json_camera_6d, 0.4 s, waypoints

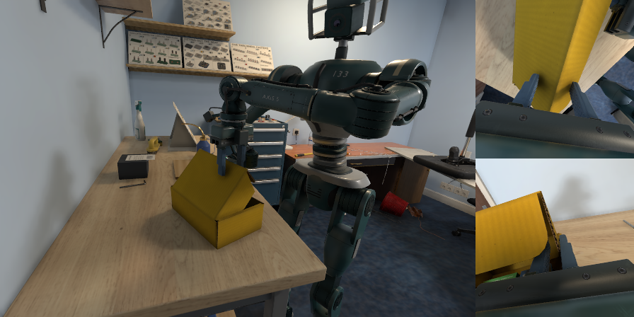R -123 43 771, -81 20 -55, -58 -22 78, 18. L -18 27 637, -5 95 30, 75 -16 64, 54. Base. Camera 1267, 5 -95 -29
{"right": {"position": [-0.123, 0.043, 0.771], "rotation": [-0.035, -0.955, -0.295, -0.583, -0.221, 0.782], "gripper": 0.018}, "left": {"position": [-0.018, 0.027, 0.637], "rotation": [-0.654, -0.263, 0.709, 0.754, -0.162, 0.636], "gripper": 0.054}, "base": [0.000, 0.000, 0.000]}

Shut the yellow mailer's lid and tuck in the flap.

{"right": {"position": [-0.081, 0.028, 0.814], "rotation": [-0.010, -0.931, -0.365, -0.601, -0.286, 0.746], "gripper": 0.032}, "left": {"position": [-0.019, 0.030, 0.637], "rotation": [-0.658, -0.261, 0.706, 0.751, -0.164, 0.639], "gripper": 0.053}, "base": [0.000, 0.000, 0.000]}
